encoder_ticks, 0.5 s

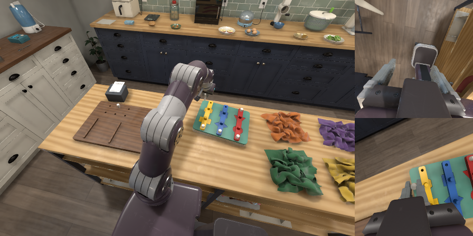R joints 104 35 25 66 1 26 -2, -78 -762 156, -10 -45 -89, -98 22 0, 16. L joints 10 -2 18 128 0 36 -10, 316 231 187, 0 0 -100, 0 -100 0, 94. Torso joints 722. Base. Head -78 51. Camera -45 -76 752, 13 -61 -78, -98 -21 0
3228,2442,2334,2803,2060,2346,2023,16,2159,2028,2249,3503,2050,2462,1936,94,722,0,0,2048,1160,2632

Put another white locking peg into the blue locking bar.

3341,2639,2236,2608,2035,2435,2064,9,2158,2028,2249,3503,2049,2461,1937,94,722,0,0,2048,1160,2632
